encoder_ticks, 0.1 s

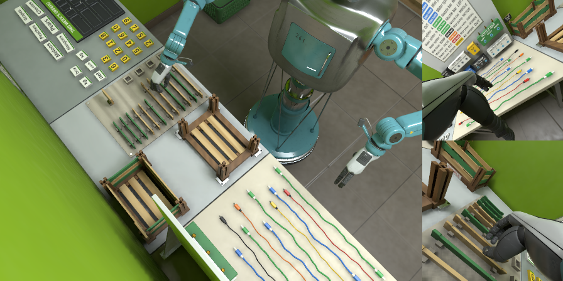R joints 40 58 -45 88 44 -54 37, 537 -414 96, 0 0 -100, 99 -15 0, 15, tips 15 32 124, 24 62 125, 6 62 125. L joints 34 92 -40 127 60 -53 47, 407 389 219, 0 0 -100, -100 0 0, 96, tips 15 12 123, 21 -106 124, 4 -106 125. Torso joints 411. Base. Camera 1031 268 1476, -29 -24 -92, -64 77 0
2499,2709,1540,3054,2543,1432,2464,15,15,32,124,24,62,125,6,62,125,2434,3096,1594,3492,2726,1443,2579,96,15,12,123,21,-106,124,4,-106,125,411,0,0,2048

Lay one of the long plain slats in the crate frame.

2525,2675,1537,2886,2613,1511,2330,15,15,31,124,23,62,125,6,61,125,2434,3096,1594,3492,2726,1443,2579,96,15,12,123,21,-106,124,4,-106,125,411,0,0,2048
